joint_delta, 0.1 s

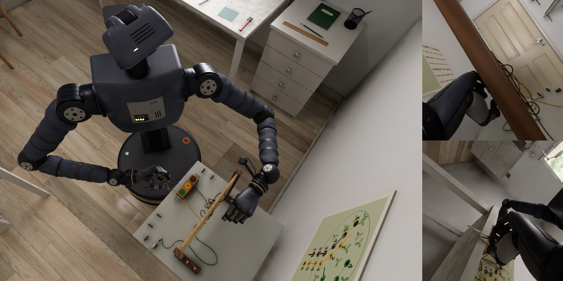R joints 11 49 -67 121 -13 15 -51, 327 16 735, 76 65 2, -65 76 -2, 0, tips 18 37 107, 20 51 108, 6 44 65, -10 42 58, -22 41 52. L joints 23 52 -18 107 119 -40 -53, 542 175 903, 35 -68 -65, -38 53 -76, 8, tips 18 -31 106, 18 -64 108, 6 -43 74, -10 -40 66, -22 -39 59. Torso joints 549. Base. Camera 645 14 1791, -40 20 -89, 28 96 9

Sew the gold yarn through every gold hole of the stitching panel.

R490528520521470533459501t500505498i501496498m500500500r500500500l501499501 L500500500500500500500501t500500500i500500500m500500500r500499499l501499499 B500500500
